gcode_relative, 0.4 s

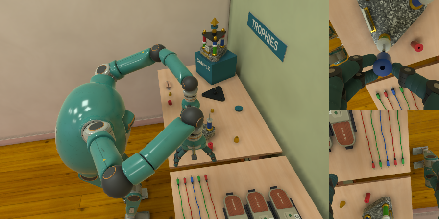R 432 -382 307, 0 1 -100, -99 14 0, 126, tips 0 -75 146, 12 74 147, -12 74 147. L 485 -68 212, -1 2 -100, 90 -44 -2, 16, tips 0 17 145, 12 -18 147, -12 -15 145. Base. Camera 334 -902 1056, 2 75 -66, 99 -13 -11

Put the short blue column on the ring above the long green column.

T2 G91 G1 X3.0 Y4.7 Z-11.4 A1.7 B0.1 C0.0 S2.0
T2 M100 (index) 0.0 1.0 -0.6
